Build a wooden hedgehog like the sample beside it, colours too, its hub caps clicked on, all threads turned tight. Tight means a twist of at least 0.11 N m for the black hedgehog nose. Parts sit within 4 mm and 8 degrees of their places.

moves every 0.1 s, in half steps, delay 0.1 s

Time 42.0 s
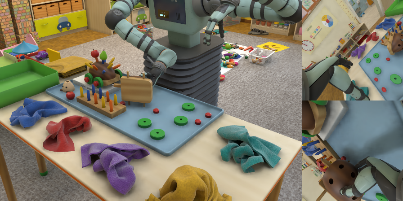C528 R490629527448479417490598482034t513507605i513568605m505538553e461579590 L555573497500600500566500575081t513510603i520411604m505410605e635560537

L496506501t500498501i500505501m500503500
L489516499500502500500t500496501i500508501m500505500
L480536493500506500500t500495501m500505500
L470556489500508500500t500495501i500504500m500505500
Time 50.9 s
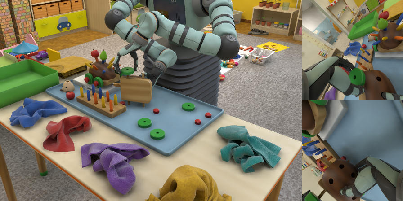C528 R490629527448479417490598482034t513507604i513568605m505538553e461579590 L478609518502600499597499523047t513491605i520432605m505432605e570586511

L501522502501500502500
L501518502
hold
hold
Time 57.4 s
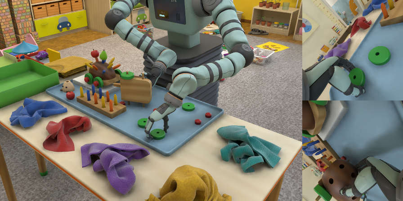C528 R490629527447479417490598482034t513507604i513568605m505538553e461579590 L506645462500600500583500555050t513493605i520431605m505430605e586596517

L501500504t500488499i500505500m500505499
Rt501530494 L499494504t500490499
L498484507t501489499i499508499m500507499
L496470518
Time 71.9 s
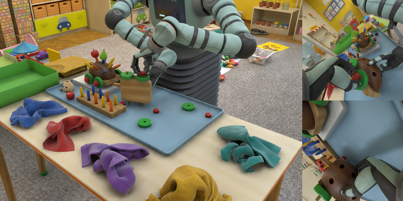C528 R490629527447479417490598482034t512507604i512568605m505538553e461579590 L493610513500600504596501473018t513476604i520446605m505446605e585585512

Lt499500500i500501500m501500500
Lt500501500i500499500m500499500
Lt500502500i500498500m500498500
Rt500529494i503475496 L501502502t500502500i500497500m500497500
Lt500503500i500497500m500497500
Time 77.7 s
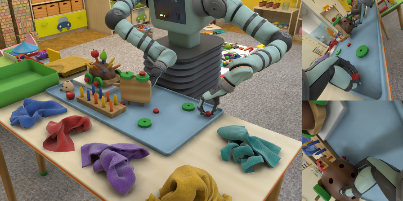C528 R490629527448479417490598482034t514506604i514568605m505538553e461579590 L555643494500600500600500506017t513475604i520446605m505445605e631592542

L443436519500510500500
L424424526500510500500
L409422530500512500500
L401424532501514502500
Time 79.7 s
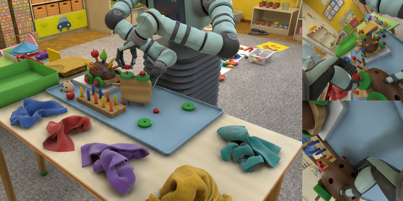C528 R490629527448479417490598482034t514506604i514568605m505538553e461579590 L478605517500600501596500473017t513476604i520446605m505445605e569584510

hold
L499502502506500498500
L499504502510500499500
L499506504512500499500
L499506504512500499500
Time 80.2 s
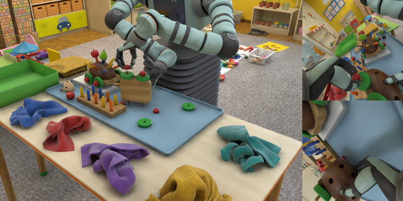C528 R490629527448479417490598482034t514506604i514568605m505538553e461579590 L478605517500600505596501473017t513476604i520446605m505445605e569585510

L499510504
L499516504502500499500
L501514504
L501510502
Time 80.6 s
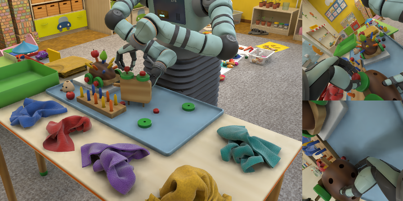C528 R490629527448479417490598482034t514506604i514568605m505538553e461579590 L478608518501599510596502473017t513476604i520446605m505445605e569586511

L501506502
L501506504
hold
hold
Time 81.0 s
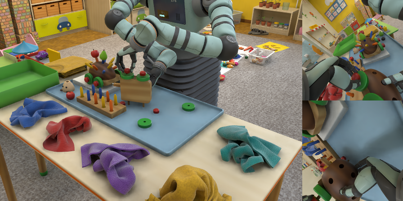C528 R490629527448479417490598482034t514506604i514568605m505538553e461579590 L478609518501599511596502473017t513476604i520446605m505445605e569587511

hold
L501506504492500502500
L501508504486500504500
L501506504490500503500
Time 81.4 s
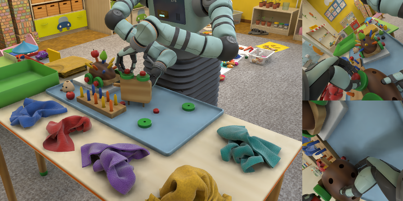C528 R490629527448479417490598482034t514506604i514568605m505538553e461579590 L478610518500600507596502473017t513476604i520446605m505445605e569587511

Rt501530494
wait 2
Lt500495499i500503499m500502499
Lt500499500i500499500m500500501
Lt500501500m500499500
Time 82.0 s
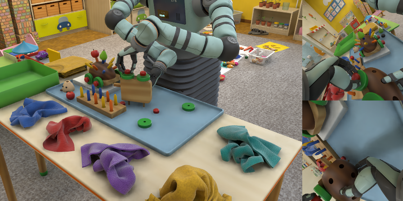C528 R490629527448479417490598482034t514506604i513568605m505538553e461579590 L478610518499600504596502473017t513476604i520446605m505446605e570588511

Lt500501500i500498500m500498500
Lt500502500i500498500m500498500
Lt500503500i500497500m500497500
Lt500507500i500492500m500493500
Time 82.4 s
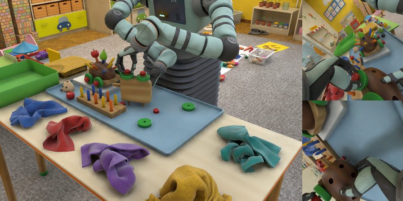C528 R490629527448479417490598482034t514506604i513568605m505538553e461579590 L478610518499600504596502473022t513478605i520444605m505443605e570588512

Lt500506500i500493500m500494500
hold
hold
hold
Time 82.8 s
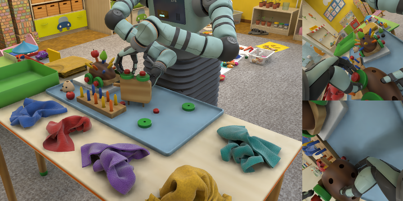C528 R490629527447479417490598482034t514506604i514568605m505538553e461579590 L478610518499600504596502473035t512484605i520437606m505437605e570588512

hold
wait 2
L501492504
L501478504
L499468502
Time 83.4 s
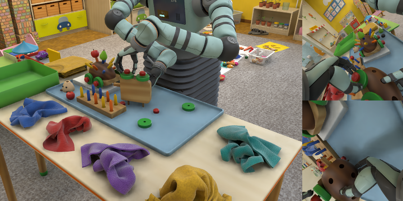C528 R490629527447479417490598482034t514506604i514568605m505538553e461579590 L478610518499600504596502473035t512484605i520436606m505437605e570587511

L499466502e488482495
L501474504
L501488504
hold
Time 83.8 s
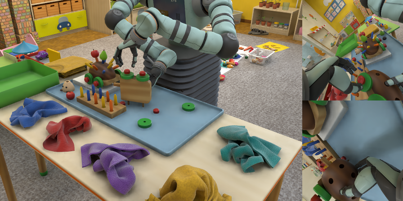C528 R490629527447479417490598482034t514506604i514568605m505538553e461579590 L478603518499600504596502473035t512484605i520436606m505437605e569584510

hold
hold
Lt513495500i500491500m500496501
Lt535477494i501474497m500486502
Lt544459481i502454484m499457496
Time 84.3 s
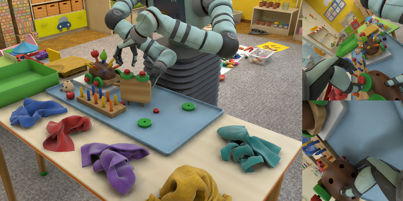C528 R490629527447479417490598482034t514506604i514568605m505538553e461579590 L478603518499600504596502473036t515484605i520435606m505436606e569584510

Lt531447467i501457480m498443483
Lt504448462i501472482m498457483
Lt490465474i500487488
Lt492484487i500496496m500492493
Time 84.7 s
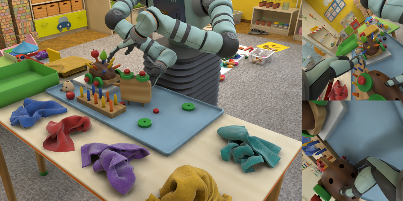C528 R490629527447479417490598482034t514506604i514568605m505538553e461579590 L478603518499600504596502473036t560432576i522386588m504381595e569584510

Lt495496499i497508508m500502501
Lt496510507i492535522m499537515
Lt489523511i493561522m500576502
Lt479534506i496566511m502578471
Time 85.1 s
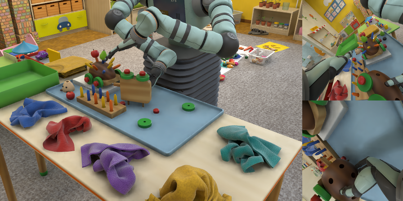C528 R490629527447479417490598482034t514506604i514568605m505538553e461579590 L478603518499600504596502473016t550417567i519393594m503385597e569584510

Lt473536497i499543501m502550461
Lt480526494m502516473
Li500505499
Lt495506498i500503499m500501495
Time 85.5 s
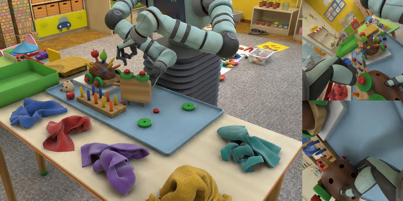C528 R490629527447479417490598482034t514506604i514568605m505538553e461579590 L478603518499600504596502473000t525455571i514455606m505463569e569584510

Lt498503499m500500495
L502500501503500510500t499501499
L506502500507500519500t498502498i500502499
L510506499512500530500
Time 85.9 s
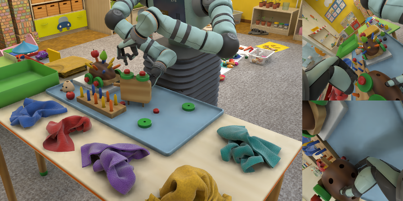C528 R490629527447479417490598482034t514506604i514568605m505538553e461579590 L478602518496600505596505473000t520462569i514458605m505463563e570585510

L512510499515500535500i500502500
L512512499512500532500
L506510500508500523500
L502506501505500511500
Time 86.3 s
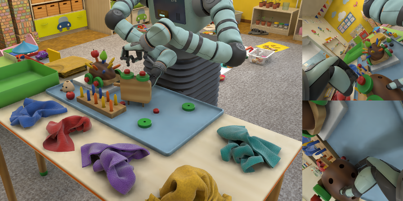C528 R490629527448479417490598482034t514506604i514568605m505538553e461579590 L480604517474595515592529474000t518463567i514460604m505463562e579595515

hold
hold
L501502504500500500500i500499500
hold
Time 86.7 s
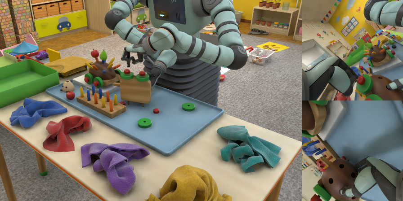C528 R490629527447479417490598482034t514506604i514568605m505538553e461579590 L480604517469594517590535475000t518463567i515460604m505463562e580598517

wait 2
L499500502
Rt501529495i501477497 L499502504
L497508505
Rt501528495i501478497 L497512505501502502500
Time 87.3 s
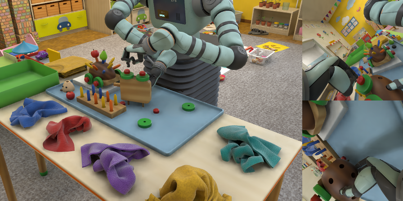C528 R490629527447479417490598482034t513506604i513568605m505538553e461579590 L480605517469593517590535475000t518463567i515459604m505463562e580598517

L498514507501504502500
L497512505
L499510502
L501510502
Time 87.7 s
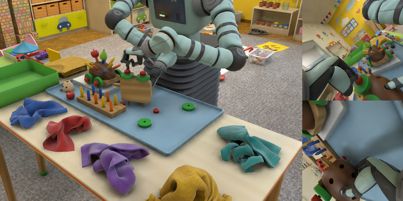C528 R490629527448479417490598482034t513506604i512568605m505538553e461579590 L479607518468593518590536474000t518463567i515460604m505463562e580600518

L501516502i499496501
L499520502i500501500
Rt501527496 L499526502i499497501
L498530501i500504499
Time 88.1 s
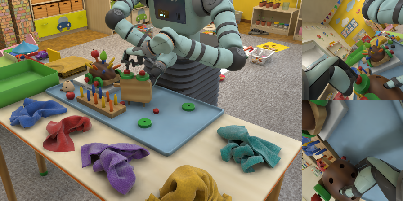C528 R490629527447479418490598482034t514506604i512568605m505538553e461579590 L479607518467593518589537474000t518463567i514457605m505463562e580600518

L500534500
R502504501 L498534499501500496500i501509497
Li502509497
Rt497527495i503478497 L498532499i502511497
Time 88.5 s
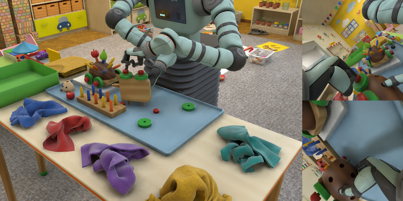C528 R490629527447479418490598482034t516506605i512568605m505538553e461579590 L479608518466592519589538474000t518463567i513453606m505463562e580601519

hold
Li501512496
Li501510497
Li502511496
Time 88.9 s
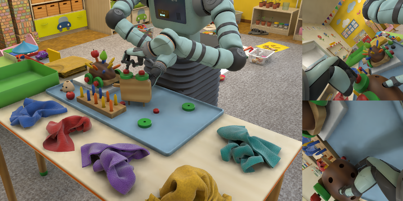C528 R490629527447479418490598482034t515506605i513568605m505538553e461579590 L480608518466592519589538474000t518463567i514456606m505463562e580601519

L498530501
L498524501i502511496
L498518501i502511496
L499512502
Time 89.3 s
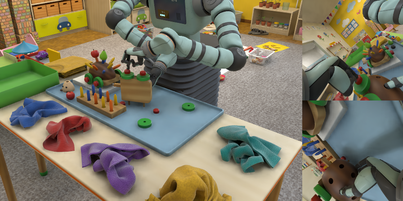C528 R490629527448479417490598482034t513506605i513568605m505538553e461579590 L479607518467592519589537474000t518463567i515460604m505463562e580601518

R498500501501500502500 L499504502
L499494504i500507497
L509488502i500507497e501494498
L522488496t500499500i499501500
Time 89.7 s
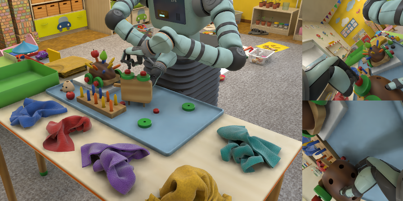C528 R490629527448479417490598482034t513506604i513568605m505538553e461579590 L479606518469593519590536474000t518464568i516465603m505463562e579600518

L539490492498498501500i499496502
L557492487i499495502
L560496484
L548500487499498498500
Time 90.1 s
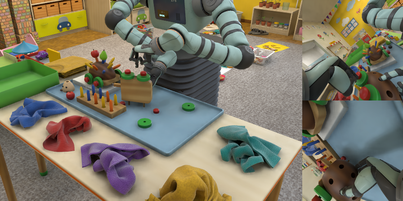C528 R490629527448479417489598482034t513506604i513568605m505538553e461579590 L489604515468593517590536475000t518463568i515461604m505463562e587598518

L530502494i500499500
L512502499500500500500
hold
hold
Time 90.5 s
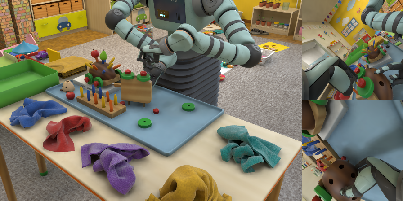C528 R490629527448479417489598482034t513506604i513568605m505538553e461579590 L495604513468593517590536475000t518463568i515462604m505463562e594597519

hold
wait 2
L499504504
hold
hold
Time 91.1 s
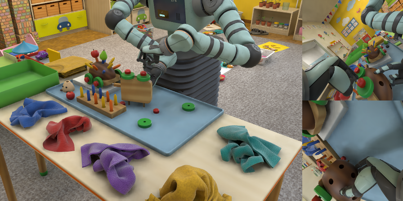C528 R490629527448479417489598482034t513506604i513568605m505538553e461579590 L494604513468593517590535475000t518463568i515462604m505463562e594597519

hold
L502506501500498500500
L505512503500494500500
L505514503500494500500
L505514503500494500500
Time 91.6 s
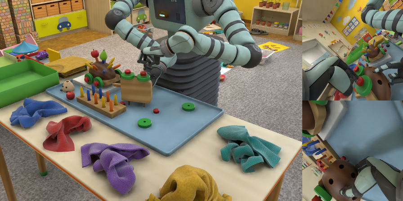C528 R490629527448479417489598482034t513506604i513568605m505538553e461579590 L495606513468593517591536478000t518463568i515462604m505463562e595598520

L502514501
L501510502
L501512502
L499518502
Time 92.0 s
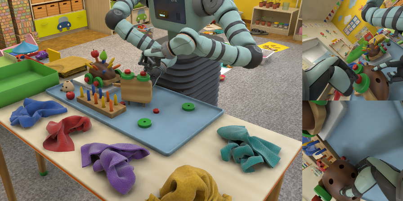C528 R490629527448479417489598482034t513506604i513568605m505538553e461579590 L496607513467593516591536480000t518463568i515461604m505463562e596599521

L499524502
L499528502
L499532502i499498501
L498536501
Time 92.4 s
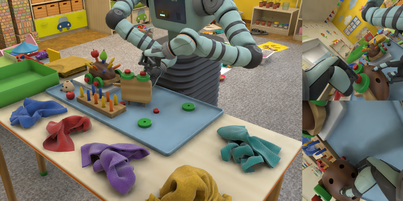C528 R490629527448479418489598482034t513506604i513568605m505538553e461579590 L496608513466593516591537480000t518463568i515461604m505463562e596600521

Li499498501
Li499498501
Li500499500
hold
Li500501500
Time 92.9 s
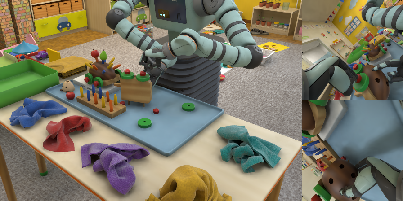C528 R490629527448479417489598482034t513506604i513568605m505538553e461579590 L496608513465592516590538480000t518463568i514459605m505463562e596600522

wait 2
L496530501
L496522501
L497516503i500501500
L497508503
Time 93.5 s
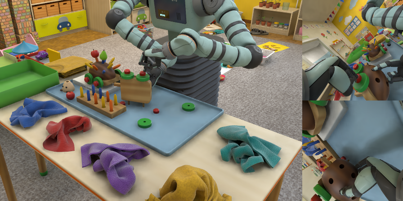C528 R490629527448479417490598482034t513506604i513568605m505538553e461579590 L496607513466593516591537480000t518463568i514458605m505463562e596600521

L499500502i500501499
L499492502
L501484504
L502480506
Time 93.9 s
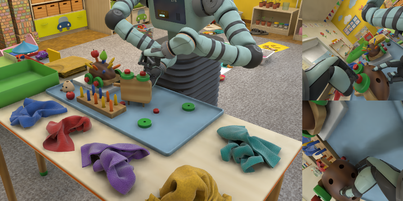C528 R490629527448479417490598482034t513506604i513568605m505538553e461579590 L495607513467593516591536480000t518463567i515461604m505463562e596598520

L501480504
L501482502
hold
L499498504
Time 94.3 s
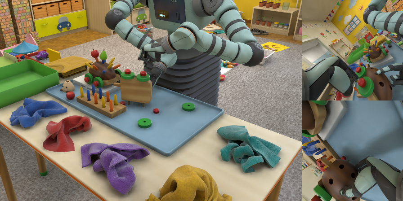C528 R490629527448479417489598482034t513506604i513568605m505538553e461579590 L496602513467593516591535479000t518463568i515462604m505463562e596596519

hold
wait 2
Lt500500502i499496502m500500501
Lt499501514i499486504m499499510
Lt497515532i500469504m499488529
